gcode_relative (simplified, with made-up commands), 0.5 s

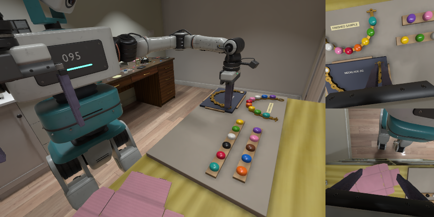R 305 -139 1053, 0 0 -100, 0 100 0, 128. L 388 527 867, 0 0 -100, 14 -99 0, 10. Base. Camera 666 -126 1221, -67 58 -47, 69 71 -10

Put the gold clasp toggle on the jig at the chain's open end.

T2 G91 G1 X-0.1 Y0.3 Z-0.9 A0.0 B0.0 C0.0 S38.3
